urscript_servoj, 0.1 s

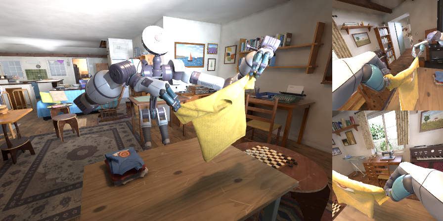R joints 84 43 -42 93 81 -58 37, 840 -121 1165, -4 68 -73, 98 18 12, 0, tips 18 56 151, 28 68 155, 6 68 154. L joints 87 49 -25 86 95 -78 -7, 801 310 1276, 6 -45 -89, -76 55 -34, 0, tips 21 -56 150, 31 -70 155, 5 -68 152. Torso joints 472. Base. Camera 1388 -335 1308, -92 30 -27, 31 95 -2
servoj([1.4696, 0.7495, -0.7375, 1.6304, 1.4197, -1.0130, 0.6520]) # right
rq_move(255) # right
set_thumb([0.018, 0.056, 0.151]) # right
set_index([0.028, 0.068, 0.155]) # right
set_middle([0.006, 0.068, 0.154]) # right
servoj([1.5188, 0.8527, -0.4422, 1.4997, 1.6622, -1.3597, -0.1184]) # left
rq_move(255) # left
set_thumb([0.021, -0.056, 0.150]) # left
set_index([0.031, -0.070, 0.155]) # left
set_middle([0.005, -0.068, 0.152]) # left
set_torso([0.472])
set_base([0.000, 0.000, 0.0000])

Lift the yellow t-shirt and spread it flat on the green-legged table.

servoj([1.5440, 0.7258, -0.7676, 1.5884, 1.3763, -1.0768, 0.6365]) # right
set_thumb([0.025, 0.084, 0.137]) # right
set_index([0.029, 0.044, 0.144]) # right
set_middle([0.007, 0.056, 0.149]) # right
servoj([1.5100, 0.8533, -0.4601, 1.4885, 1.6281, -1.3527, -0.1038]) # left
set_thumb([0.026, -0.082, 0.137]) # left
set_index([0.029, -0.047, 0.144]) # left
set_middle([0.006, -0.062, 0.149]) # left
set_base([0.000, 0.000, 0.0004])
